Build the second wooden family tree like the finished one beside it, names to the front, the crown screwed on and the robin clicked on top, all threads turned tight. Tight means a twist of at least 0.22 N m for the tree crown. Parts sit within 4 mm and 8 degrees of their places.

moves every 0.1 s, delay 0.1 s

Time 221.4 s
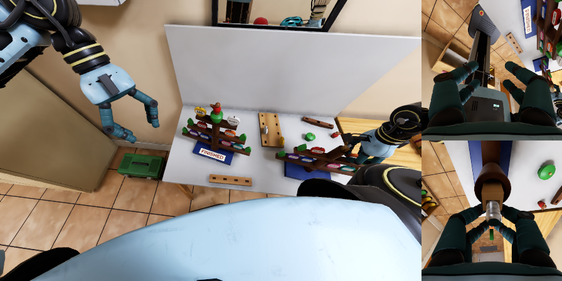C560 R631617300518598497524498597001t519491630i519508631m481508630r481491630e621534231 L461569299529591469573500568043t519529631i519470631m481470631r481529631e391545268 E486560

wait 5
R499500499
R499501499
R499502499
R499502499t500518490i500469479m500473483r500526485
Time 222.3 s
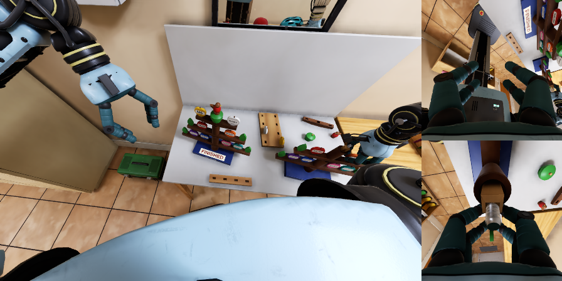C560 R631618301518598497524498597001t519491630i519508631m481508630r481491630e621534231 L461569299529591469573500568043t519529631i519470631m481470631r481529631e391545268 E486560

Rt500506497i500488494m500490495r500509496
Rt500499500i500501500m500501500r500499500
Rt500497500i500503500m500503500r500497500
Rt500496500i500505500m500505500r500496500
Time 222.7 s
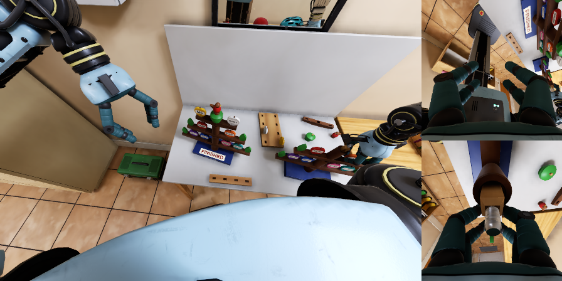C560 R631618301518598497524498597005t519489630i519510631m481510630r481489631e621534232 L461569299529591469573500568043t519529631i519470631m481470631r481529631e391545268 E486560

Rt500494500i500508500m500507500r500494500
hold
Rt500497501i500504500
R500499498
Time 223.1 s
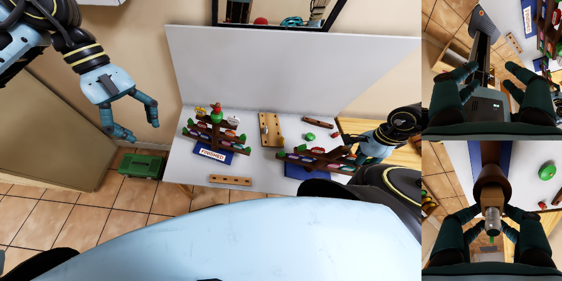C560 R631618301518598497524498597019t519483630i519517631m481517631r481483631e621534232 L461569299529591469573500568043t519529631i519470631m481470631r481529631e391545268 E486560

R500495498
R499490498
R498481499e498502493
R497472499501501501500
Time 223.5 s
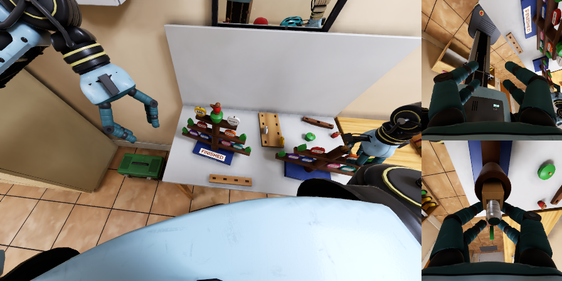C560 R631615300518598497524498597019t519482631i519517631m481518631r481483631e621533230 L461569299529591469573500568043t519529631i519470631m481470631r481529631e391545268 E486560

R495461498501501503500
R493452497502502504500
R490444496502504506500
R488440496503505507500e494500487
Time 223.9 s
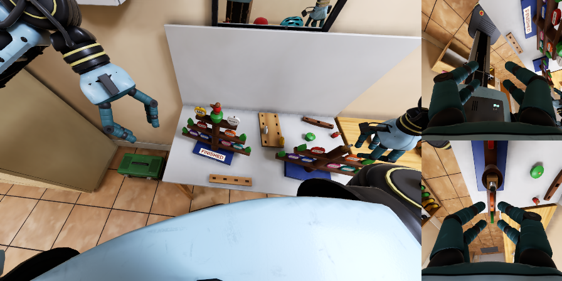C560 R629602300515599499526497596019t519482631i519517631m481518631r481483631e619533226 L461569299529591469573500568043t519529631i519470631m481470631r481529631e391545268 E486560

R486438497503506509500e496501491
R484439499504508509500e498500497
R480443504503513507500e501495505
R475448511501519504500e506492517
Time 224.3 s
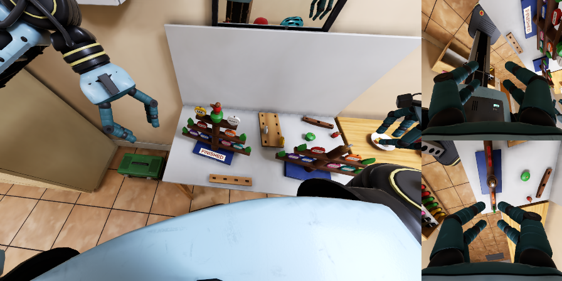C560 R623577300504600503537495593019t519482631i519518631m481518631r481483631e617532223 L461569299529591469573500568043t519529631i519470631m481470631r481529631e391545269 E486560

R469458520499526501500e509486531
R466468529498533498500e509480543
R465484537496537496500e504470552
R467498542494539494500e502472562
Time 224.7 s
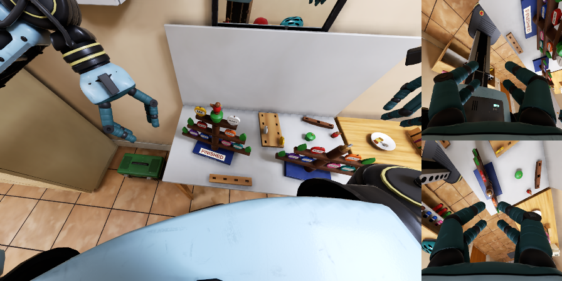C560 R612564310507600499569496573019t519482631i519518631m481518631r481483631e620525236 L461569299529591469573500568043t519529631i519470631m481470631r481529631e391545268 E486560

R471516545493536493500e499478568
R476530545492531492500e496488571
R483541544492524493500e496503569
R489548541492518495500e495515566
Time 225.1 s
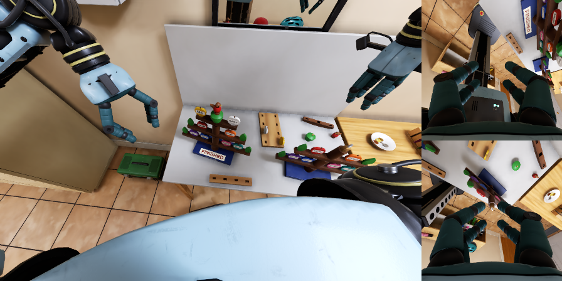C560 R603572326514598484591494541019t519482631i519518631m481518631r481483631e619519261 L461569299529591469573500568043t519529631i519470631m481470631r481529631e391545268 E486560

R494552538492512498500e492518560
R498555535491508499500e484512557
R499556534491505500500
R499556534491503500500
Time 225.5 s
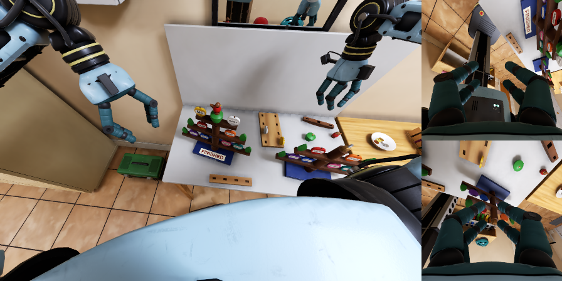C560 R602591339513594470595496530019t519482631i519518631m481518631r481483631e613523283 L461568298529591469573500568043t519529631i519470631m481470631r481529631e391545268 E486560

R499551531493502500500
R499545527494502500500
R499534520496501501500
R499524512498501501500
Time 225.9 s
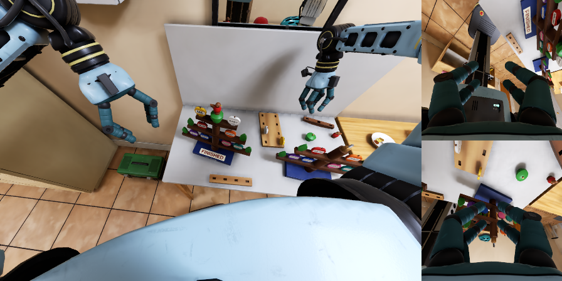C560 R602607349512591460596500528019t519482631i519518631m481518631r481483631e602528300 L461568298529591469573500568043t519529631i519470631m481470631r481529631e391545267 E486560

R499513506
R500505501
hold
hold
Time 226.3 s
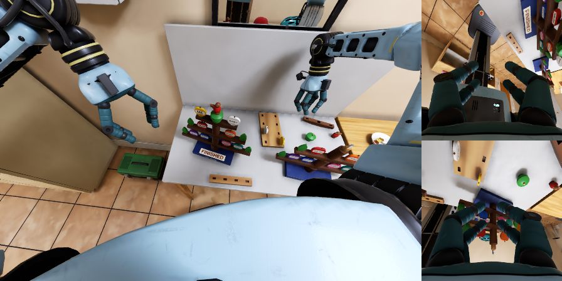C560 R602611351511591459596500528019t519482631i519518631m481518631r481483631e600530303 L461568298529591469573500568043t519529631i519470631m481470631r481529631e391545268 E486560

hold
B500498499
B500492495
B499484491
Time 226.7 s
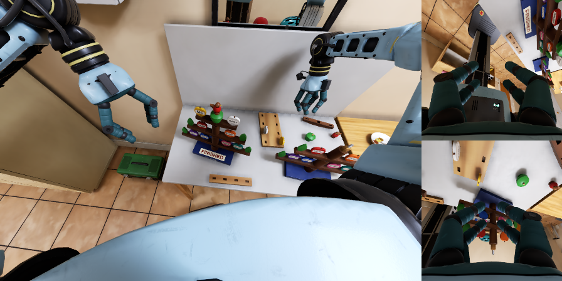C560 R602610351512591460596500528019t519482631i519518631m481518631r481483631e601530303 L461568298529590469573500568043t519529631i519470631m481470631r481529631e392545268 E486560

R503500499500500500500 B498475486
B498467481
B498459476
B497453473
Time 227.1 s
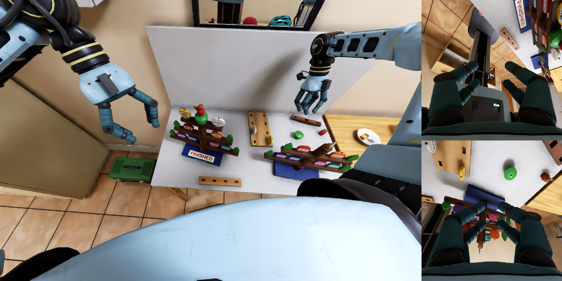C560 R602610351512591460596500528019t519482631i519518631m481518631r481483631e598530303 L461568298529591469573500568043t519529631i519470631m481470631r481529631e389545266 E486560

B496449471
B496445469
B495442466
B495440465
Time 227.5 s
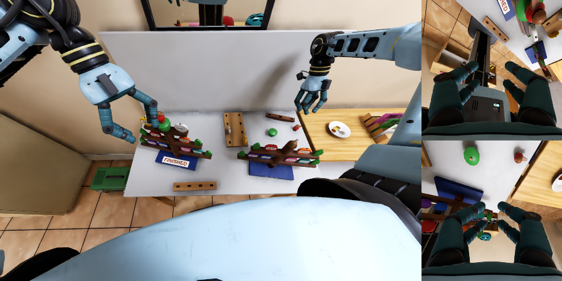C560 R602611351512591460596500528019t519482631i519518631m481518631r481483631e597530303 L461568298529591469573500568043t519529631i519470631m481470631r481529631e388545265 E486560

B495440465
B496441466
B496443467
B496447469
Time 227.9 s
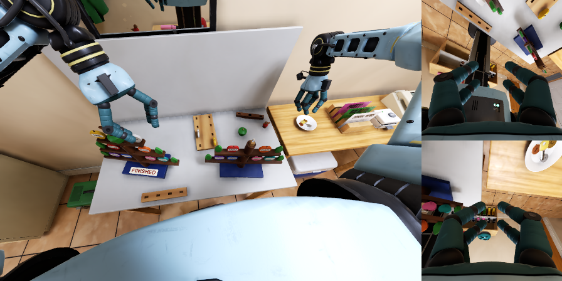C560 R602611351511591460596500528019t519482631i519518631m481518631r481483631e596530303 L461568298529591469573500568043t519529631i519470631m481470631r481529631e387545265 E486560

B496452472
B497457476
B498464479
B498471483
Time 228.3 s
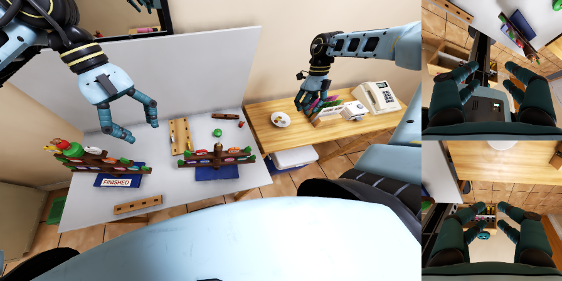C560 R601611351511591460596500528019t519482631i519518631m481518631r481483631e599530303 L460568298528591469573500568043t519529631i519470631m481470631r481529631e390545267 E486560

B499479488
B500488493
hold
hold
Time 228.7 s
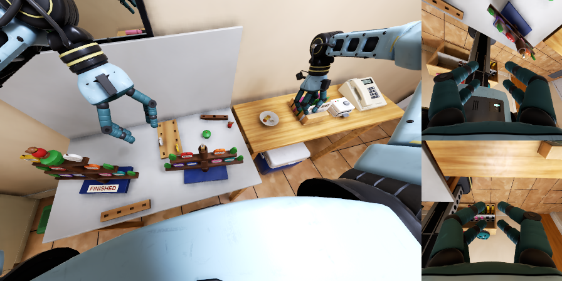C560 R601611351511591460596500528019t519482631i519518631m481518631r481483631e599530302 L460568298528591469573500568043t519529631i519470631m481470631r481529631e389545267 E486560

hold
hold
hold
hold
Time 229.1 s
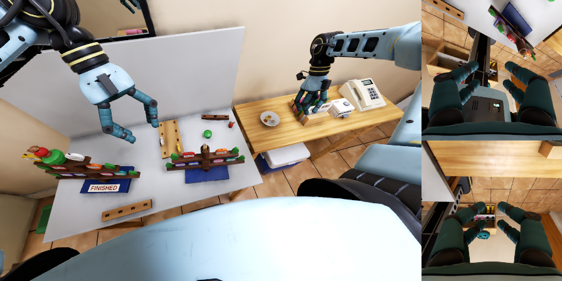C560 R602611351512591460596500528019t519482631i519518631m481518631r481483631e601530303 L461568298529591469573500568043t519529631i519470631m481470631r481529631e392545268 E486560

hold
hold
hold
hold
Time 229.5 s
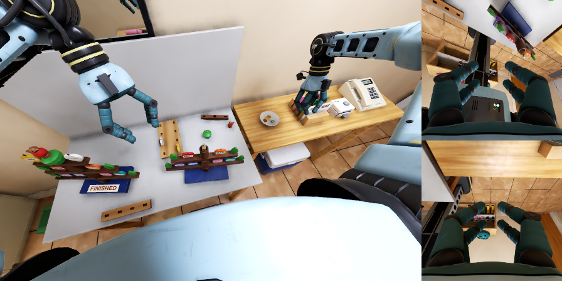C560 R602611351512591460596500528019t519482631i519518631m481518631r481483631e600530303 L461568298529591469573500568043t519529631i519470631m481470631r481529631e391545268 E486560

hold
hold
B500506500
B500519500
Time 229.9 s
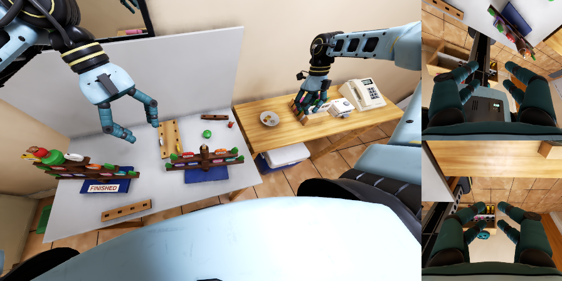C560 R601611351511591460596500528019t519482631i519518631m481518631r481483631e599530302 L461568298528591469573500568043t519529631i519470631m481470631r481529631e390545267 E486560

B500535500
B500546500
B500550501
B501546501
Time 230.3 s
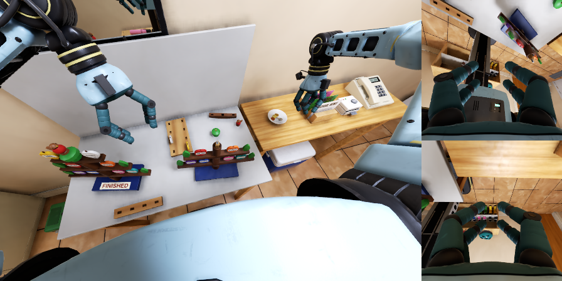C560 R601610351512591460596500528019t519482631i519518631m481518631r481483631e600529303 L460568298529590469573500568043t519529631i519470631m481470631r481529631e390545267 E486560

B501535500
B500519499
hold
hold
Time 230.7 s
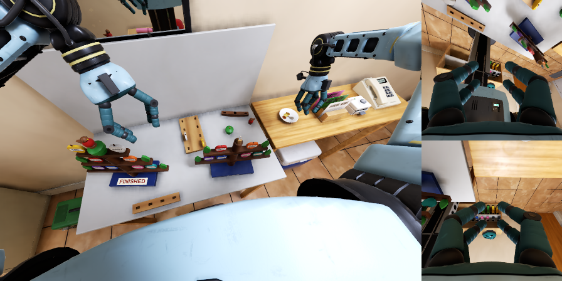C560 R603610351512591460596499528019t519482631i519518631m481518631r481483631e603530303 L462569298529590469573500568043t519529631i519470631m481470631r481529631e394545268 E486560

hold
hold
hold
hold
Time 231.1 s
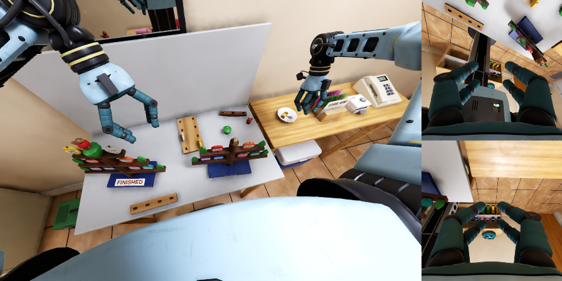C560 R601611351511591460596500528019t519482631i519518631m481518631r481483631e599530303 L461568298529591469573500568043t519529631i519470631m481470631r481529631e390545268 E486560

hold
hold
hold
hold
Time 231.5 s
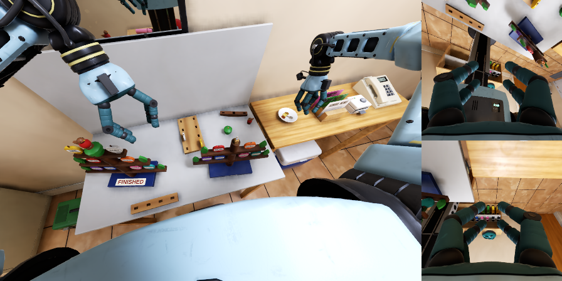C560 R602611351512591460596500528019t519482631i519518631m481518631r481483631e600530303 L461568298529591469573500568043t519529631i519470631m481470631r481529631e391545268 E486560

hold
hold
B500496500
B500486500
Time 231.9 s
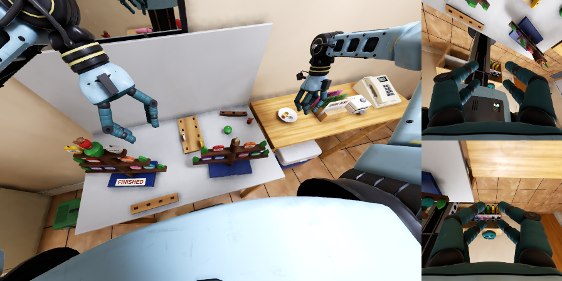C560 R602610351512591460596500528019t519482631i519518631m481518631r481483631e601530303 L461568298529591469573500568043t519529631i519470631m481470631r481529631e392545268 E486560

B500472500
B501461500
B501454500
B501454500
